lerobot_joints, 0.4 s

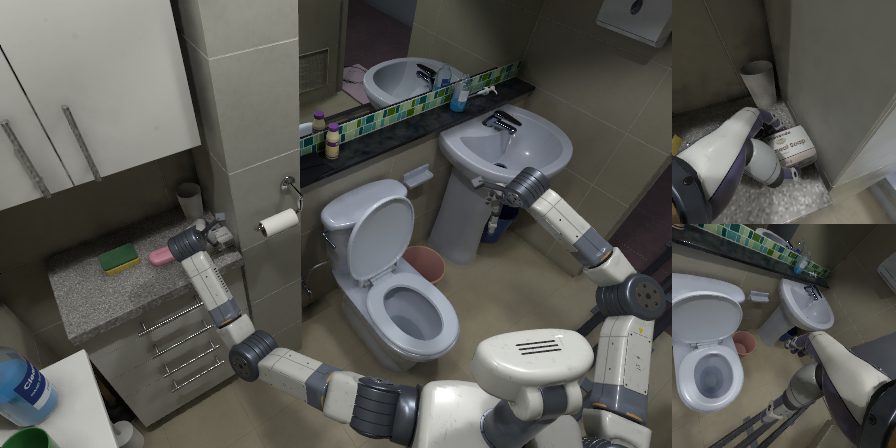R joints 113 10 -76 69 -107 95 -124, 625 4 196, 0 0 -100, 100 0 0, 96, tips 15 -12 123, 21 106 124, 4 106 125, -13 107 122, -28 104 102. L joints 32 61 36 64 47 -85 13, 474 762 24, 40 -28 -87, -65 -76 -6, 57, tips 16 -12 125, 21 -84 125, 4 -84 125, -13 -83 121, -27 -83 109. Torso joints 462. Camera -265 275 988, 68 12 -72, 23 -97 5
{"right_j1.pos": 112.6, "right_j2.pos": 10.2, "right_j3.pos": -76.1, "right_j4.pos": 69.1, "right_j5.pos": -107.3, "right_j6.pos": 95.2, "right_j7.pos": -123.7, "right_grip.pos": 100, "right_thumb_x.pos": 14.9, "right_thumb_y.pos": -12.0, "right_thumb_z.pos": 123.1, "right_index_x.pos": 21.1, "right_index_y.pos": 105.6, "right_index_z.pos": 124.2, "right_middle_x.pos": 3.9, "right_middle_y.pos": 106.3, "right_middle_z.pos": 125.3, "right_ring_x.pos": -12.5, "right_ring_y.pos": 106.7, "right_ring_z.pos": 121.6, "right_little_x.pos": -28.1, "right_little_y.pos": 104.3, "right_little_z.pos": 102.2, "left_j1.pos": 32.2, "left_j2.pos": 61.4, "left_j3.pos": 36.3, "left_j4.pos": 64.3, "left_j5.pos": 46.7, "left_j6.pos": -85.0, "left_j7.pos": 12.9, "left_grip.pos": 59, "left_thumb_x.pos": 15.8, "left_thumb_y.pos": -12.3, "left_thumb_z.pos": 124.7, "left_index_x.pos": 21.2, "left_index_y.pos": -84.2, "left_index_z.pos": 125.2, "left_middle_x.pos": 3.6, "left_middle_y.pos": -83.8, "left_middle_z.pos": 125.3, "left_ring_x.pos": -12.9, "left_ring_y.pos": -83.2, "left_ring_z.pos": 121.3, "left_little_x.pos": -27.4, "left_little_y.pos": -83.2, "left_little_z.pos": 109.2, "t1.pos": 462.0}

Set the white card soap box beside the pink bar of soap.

{"right_j1.pos": 112.6, "right_j2.pos": 10.4, "right_j3.pos": -76.1, "right_j4.pos": 69.3, "right_j5.pos": -107.3, "right_j6.pos": 95.2, "right_j7.pos": -123.6, "right_grip.pos": 100, "right_thumb_x.pos": 14.9, "right_thumb_y.pos": -12.0, "right_thumb_z.pos": 123.1, "right_index_x.pos": 21.1, "right_index_y.pos": 105.6, "right_index_z.pos": 124.3, "right_middle_x.pos": 3.9, "right_middle_y.pos": 106.3, "right_middle_z.pos": 125.3, "right_ring_x.pos": -12.6, "right_ring_y.pos": 106.7, "right_ring_z.pos": 121.6, "right_little_x.pos": -28.2, "right_little_y.pos": 104.3, "right_little_z.pos": 102.2, "left_j1.pos": 34.1, "left_j2.pos": 62.6, "left_j3.pos": 34.6, "left_j4.pos": 64.1, "left_j5.pos": 46.8, "left_j6.pos": -85.8, "left_j7.pos": 13.9, "left_grip.pos": 43, "left_thumb_x.pos": 15.8, "left_thumb_y.pos": -29.5, "left_thumb_z.pos": 122.5, "left_index_x.pos": 21.2, "left_index_y.pos": -75.2, "left_index_z.pos": 125.4, "left_middle_x.pos": 4.6, "left_middle_y.pos": -79.9, "left_middle_z.pos": 124.3, "left_ring_x.pos": -12.7, "left_ring_y.pos": -80.7, "left_ring_z.pos": 121.0, "left_little_x.pos": -27.0, "left_little_y.pos": -82.6, "left_little_z.pos": 109.3, "t1.pos": 462.0}
